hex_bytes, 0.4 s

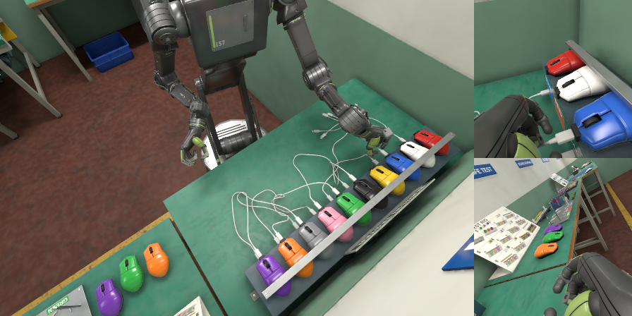R -178 750 393, 48 35 -81, -86 1 -51, 10, tips 17 29 107, 18 65 108, 6 43 74, -10 40 66, -22 39 59. L 482 760 429, 30 87 -39, -80 1 -60, 13, tips 17 -27 106, 17 -67 108, 6 -43 74, -10 -40 66, -21 -39 59. Base. Camera 855, -5 87 48, 100 5 0

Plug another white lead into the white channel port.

800800800800800800E4C8008008008008008008008008008008008008008008008097FE7EB8227FC7D2F098157C57FA8148487FF800800800800800800800800800800800800
